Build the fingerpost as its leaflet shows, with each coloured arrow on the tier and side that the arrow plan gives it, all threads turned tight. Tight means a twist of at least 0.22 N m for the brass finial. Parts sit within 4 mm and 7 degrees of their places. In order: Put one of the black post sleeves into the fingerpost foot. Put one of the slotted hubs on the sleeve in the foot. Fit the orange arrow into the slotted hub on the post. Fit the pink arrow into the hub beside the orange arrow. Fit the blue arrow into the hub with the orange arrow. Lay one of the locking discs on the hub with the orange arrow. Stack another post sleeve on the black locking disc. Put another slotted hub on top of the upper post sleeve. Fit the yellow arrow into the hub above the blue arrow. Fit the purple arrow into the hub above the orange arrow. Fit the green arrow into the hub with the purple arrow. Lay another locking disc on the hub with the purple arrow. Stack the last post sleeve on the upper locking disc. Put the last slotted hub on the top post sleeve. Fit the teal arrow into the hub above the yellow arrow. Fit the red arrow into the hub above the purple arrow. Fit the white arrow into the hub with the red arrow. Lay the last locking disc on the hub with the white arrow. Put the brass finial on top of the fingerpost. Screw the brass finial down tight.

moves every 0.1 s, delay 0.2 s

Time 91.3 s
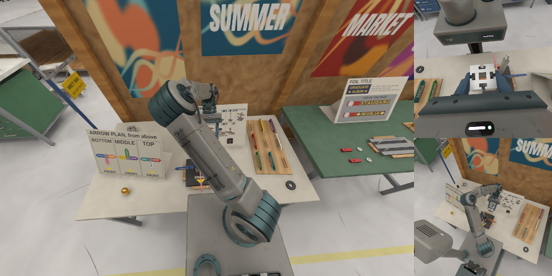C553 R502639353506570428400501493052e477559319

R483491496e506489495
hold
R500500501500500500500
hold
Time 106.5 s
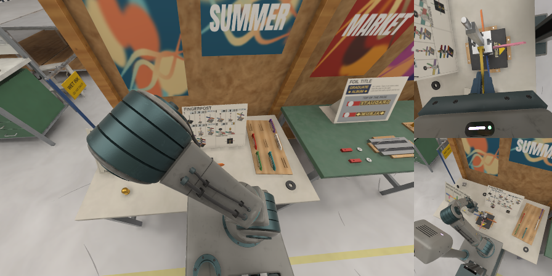C553 R469659339527595514505513401005e479538278

R501501499
R500502500500501499500
R499503500499501498500
R499504501497500497500
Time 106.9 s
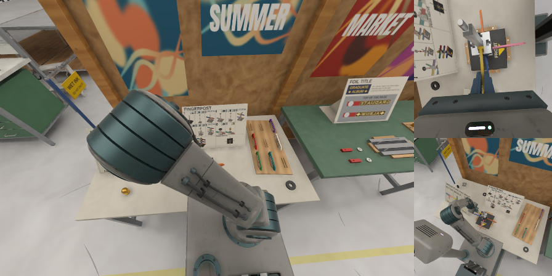C553 R470660338527595515505514401005e479538277

R499504501495499496500
R499503501
hold
hold
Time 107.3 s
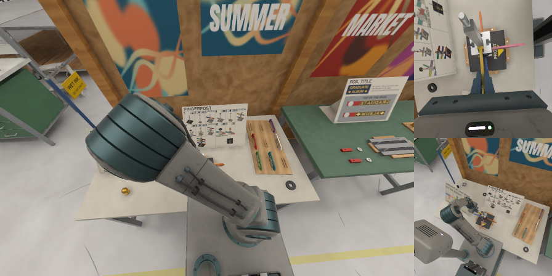C553 R469661338531594511506510401005e476540279

R500504501497500496500
R499508501494499493500
R499510501494499493500
R499510500496499495500
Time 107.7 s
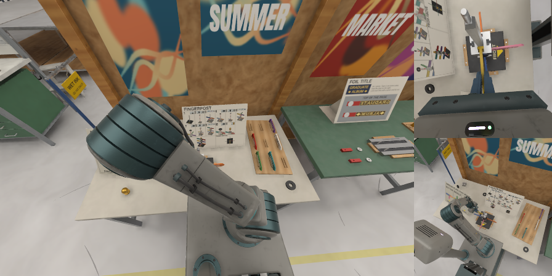C553 R469662339533594509506507400005e475542281

R500511500
R500511500
R500509500500500500500
R500507500
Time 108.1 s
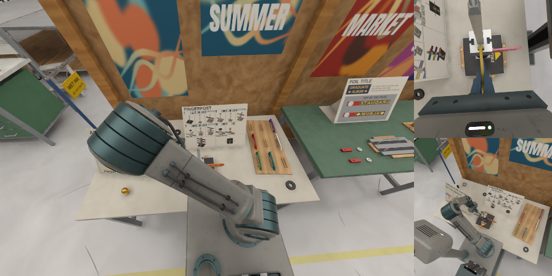C553 R469666339540591503508500400005e469547284

hold
hold
hold
R500501501500500501525
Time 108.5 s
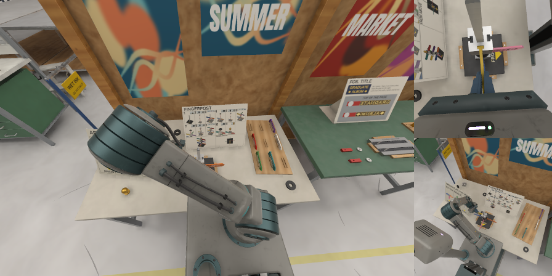C553 R469669339541591503508500400005e468549285

hold
R500501500
hold
hold
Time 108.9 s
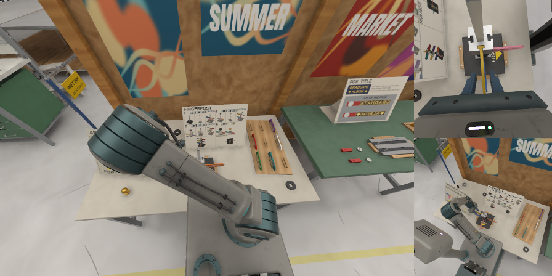C553 R469669339541591503508500400030e468549285

hold
R495480502
R494462506500501500500e515484492
R507458519500506500500e518484501
R525467532499512500500e516490515
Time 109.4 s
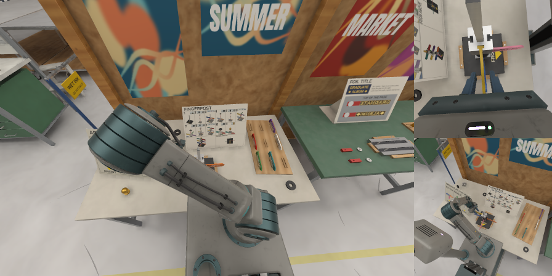C553 R468667339541591503508500400030e469548284

R537477540500522500500
R541485538500529500500
R539491532500533500500
R536494527500534500500
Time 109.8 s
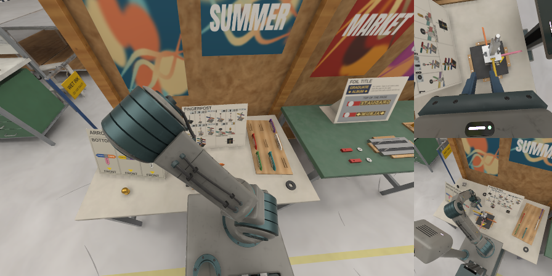C553 R476652350540592496490500401030e476543289

R534495523500535499500e504511531
R534496522500535499500e505512531
R534498521500534500500e509512532
R535498522500534500500e513512533
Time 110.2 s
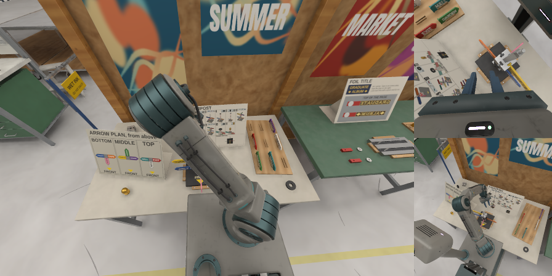C553 R490649361535591480450500414030e479546303

R535498521500534500500e515512533
R535498521500535500500e517512532
R535499521500535500500e519512532
R535499521501534500500e521512531
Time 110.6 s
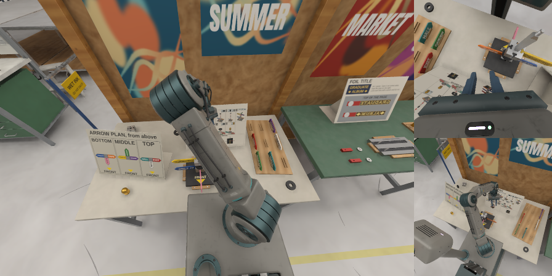C553 R506648371519591464411500454030e484552317

R535499521501534500500e523512529
R535500521500535500500e526513528
R536500522500535500500e528513527
R536500522500534500500e528512525
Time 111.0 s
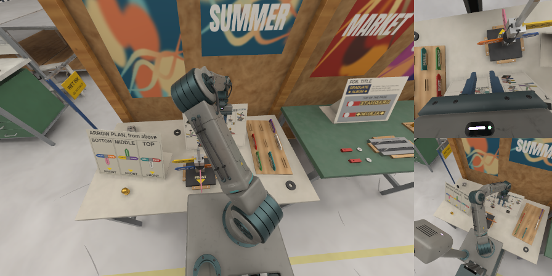C553 R521648380499591459400500503030e492557330

R536500522501534500500e529512523
R536500522501535500500e530511520
R537501522500535500500e530512518
R537501522500534500500e530511517
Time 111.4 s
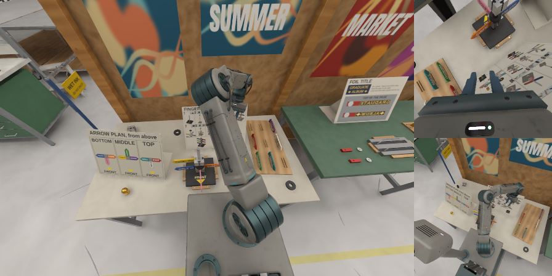C553 R536648389479591465414500551030e504562341

R537502523501534500500e530511515
R537502523501535500500e529510512
R538504522501535500500e529511511
R539504522500534500500e527511510
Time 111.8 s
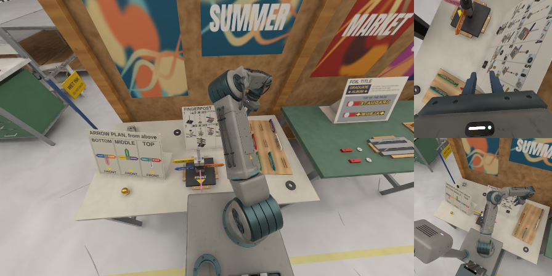C553 R551648398465591479450500587030e517567348

R539506522500534500500e526511509
R540508522501535500500e524510507
R540510521501535499500e522511506
R540510520501535499500e520512506
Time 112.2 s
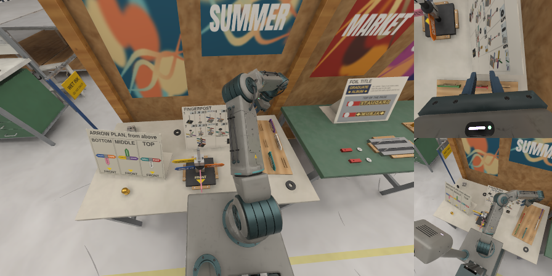C553 R567650408459591498498501600030e529572352

R540513519501535500500e518513505
R541515517500535500500e517514505
R541518516500535499500e515515506
R539520515501534499500e511515505
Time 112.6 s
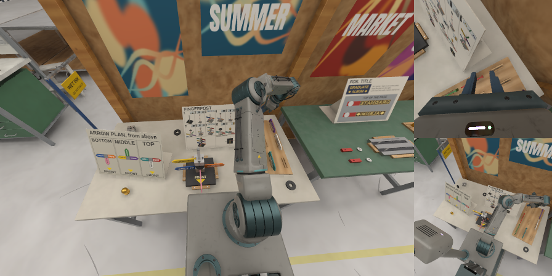C553 R582653415463591517542500591030e538577354

R538524512501535499500e509517506
R538527510500535499500e507519506
R540532508500535499500e509522506
R541537507500533499500e512528506
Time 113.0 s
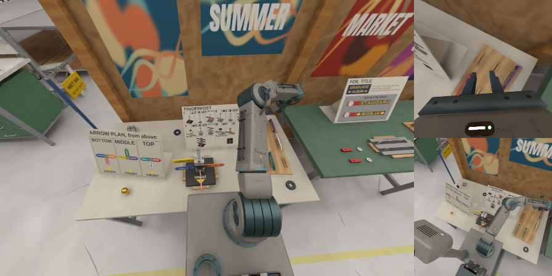C553 R601662422477591534584501554030e544584357

R543543506500528499500e519537506
R541547506501522499500e524540504
R530548504501513499500e523538502
R517542502
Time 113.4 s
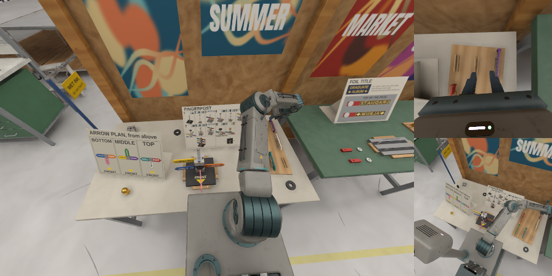C553 R619677426495592540599501510030e550596359

R506525501500501499500
R501509501
hold
hold
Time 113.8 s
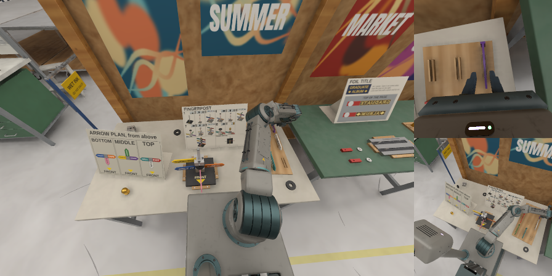C553 R627693426500591541600500499030e558609359

hold
hold
hold
R502511508
R504521516
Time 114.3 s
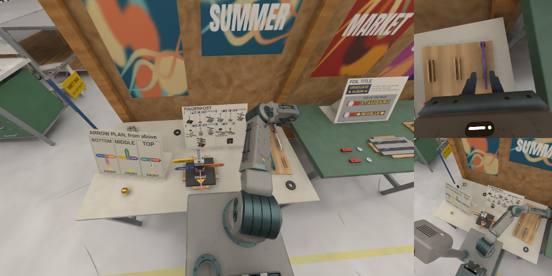C553 R627694427501591541600500498030e558609359

R504525516
R502520512
R499511506
hold
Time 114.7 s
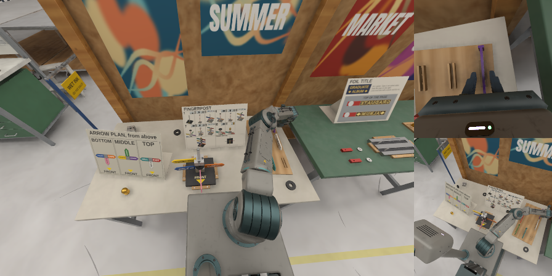C553 R628700431501592540600500498030e562616358

R500500500
R500500500500500500470
R500500500
hold
hold
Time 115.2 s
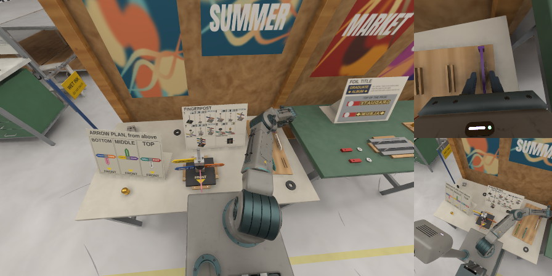C553 R629703433501591540600500498030e564619357

hold
hold
R501479499
R502458495e491472504
R505449479500499500500e485459503
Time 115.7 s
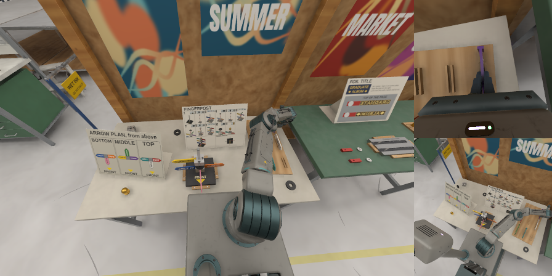C553 R629703433501591540600500498005e564619357

R510456460500498500500e485457501
R514465447499496500500e489459497
R515473441498495499500e495464495
R516478438498494499500e501469493
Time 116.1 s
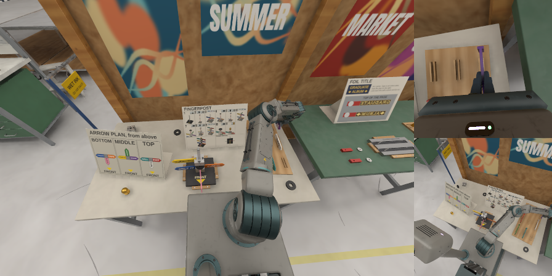C553 R631686425500591541600500500005e559604358

R516478437498494499500e505471492
R517478437498494499500e508475491
R517478437498494499500e511476489
R516479437498493499500e514477488
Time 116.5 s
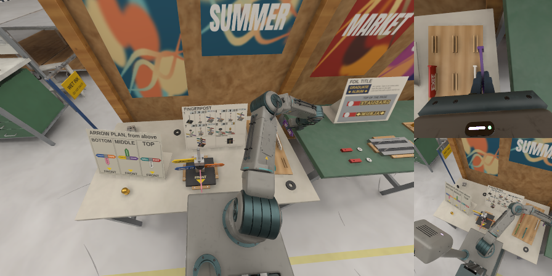C553 R637675400499592539600498508005e558590356

R517479437498493499500e516479487
R517479437498493498500e517480486
R517479437498494498500e519482485
R516478438499494499500e521483483
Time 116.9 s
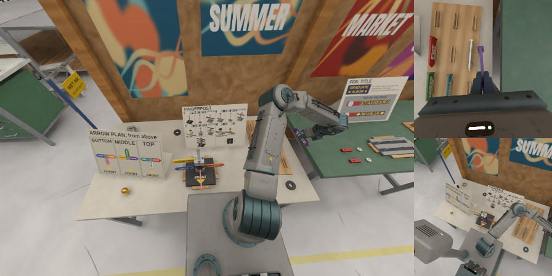C553 R643666374497593538599496517005e563580351

R516479438499494499500e523485482
R516479438499494499500e524486481
R516478438498493499500e525487480
R516478438498493498500e526488477
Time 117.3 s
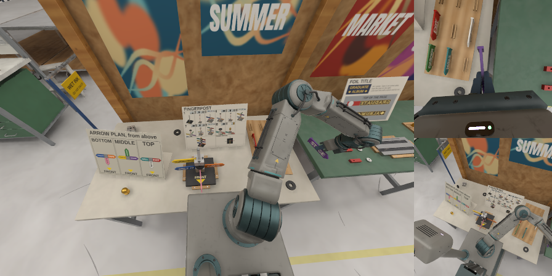C553 R650657348496593536597494525005e571573344

R516479438499494498500e526489476
R516479439499494499500e527490474
R516478438499494499500e528492472
R516478438499495499500e528493470
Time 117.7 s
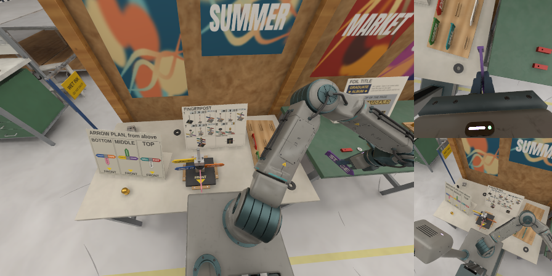C553 R656648322495594534593492535005e582567335

R515479440499496499500e527494468
R514481447499497499500e524495470
R512485457500498499500e520498475
R507491475
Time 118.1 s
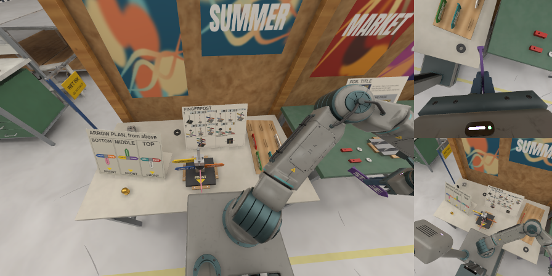C553 R662640299494594533591491541005e594564322

hold
hold
hold
B499500501
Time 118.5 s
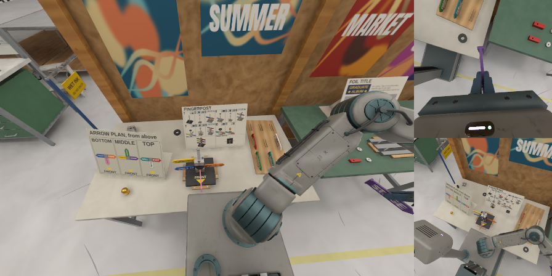C553 R666635284495594533590490543005e599564315

B495500507
B487500519
B476499535
R499499499 B467499549
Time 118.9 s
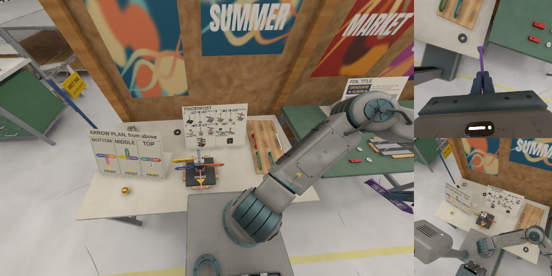C553 R666635284495594532590490543005e599564315

B459498560
B453497568
R500500501 B448496575
B445496577
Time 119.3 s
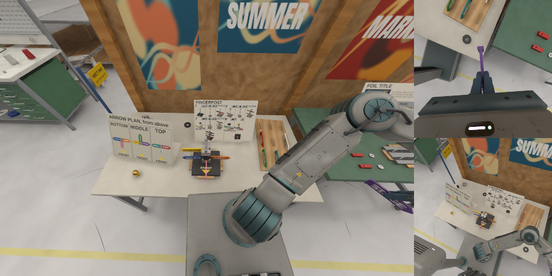C553 R666635284495594532590490543005e597563314

B445496577
B447496576
B450496572
B454497564
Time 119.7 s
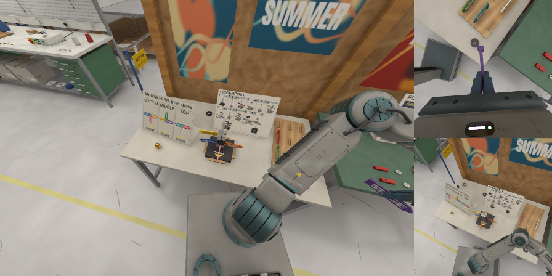C553 R666635284495594532590490543005e597563314

B461498553
B470498541
R500500500 B479499529
B489499514
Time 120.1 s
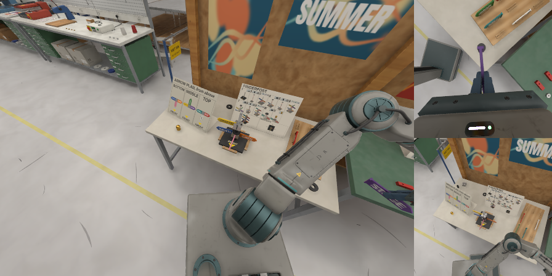C553 R666635285495594532590490543005e599563316

R501500499 B500499506
B512499512
B524500528
R499500503 B536501546
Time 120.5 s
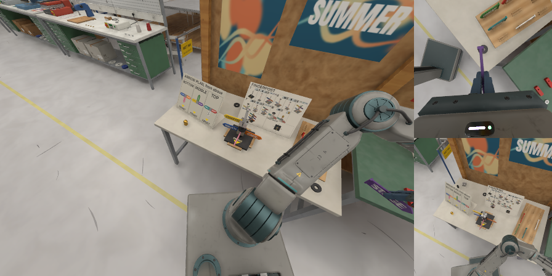C553 R666635284495594533590490543005e599563316

B546502559
B554503567
R499500501 B560504574
B565505579
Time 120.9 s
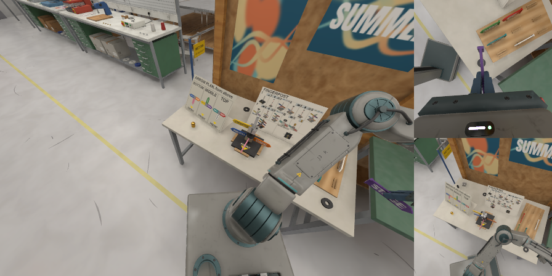C553 R666635284495594533590490543005e597563320

B567505581
B568505581
B565505577
B561505572
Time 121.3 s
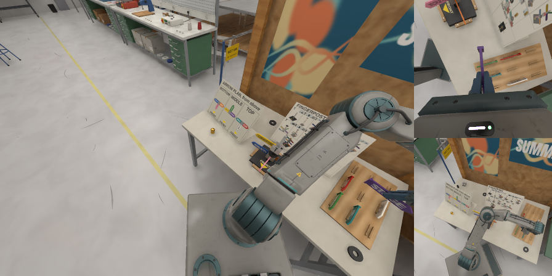C553 R666635284495594532590490543005e598563315

B554504563
B545503552
B535502539
B524502526
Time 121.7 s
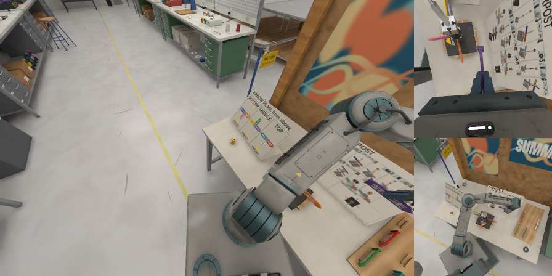C553 R666635284495595532590490543005e599563315

R500499498 B512501512
R501499497
hold
R500500499
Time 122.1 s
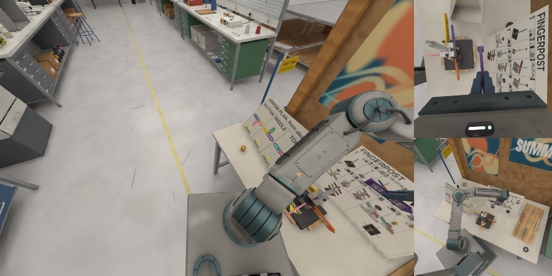C553 R666635284495595532590490543005e599563315

hold
hold
hold
B502500499
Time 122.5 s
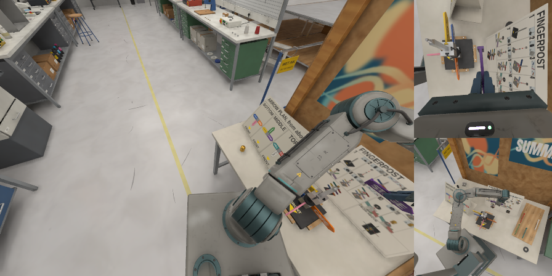C553 R666635284495594532590490543005e599563315

B509500495
B522500487
B537499479
B550498470
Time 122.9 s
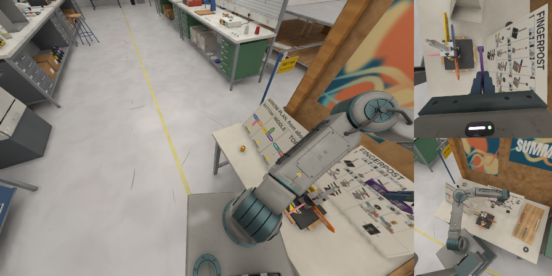C553 R666635284495594533590490543005e599563316

R500500501 B558498466
B562498465
B563497465
B561497465
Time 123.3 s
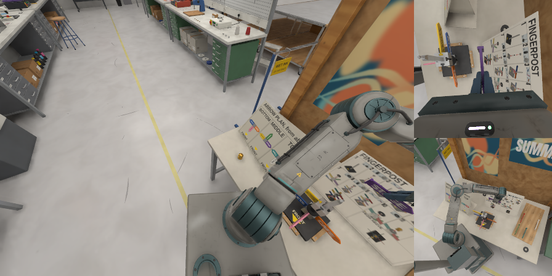C553 R666635284495594532590490543005e599563315

B555498470
B545498478
B532499484
R500500499 B517499492
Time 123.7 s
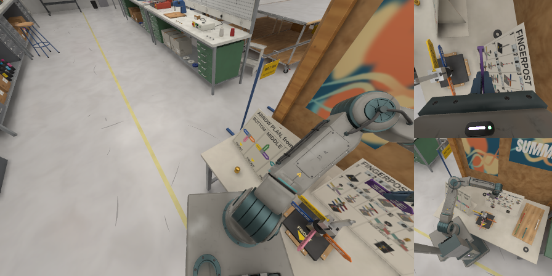C553 R666635284495594532590490543005e599563317

hold
hold
hold
hold
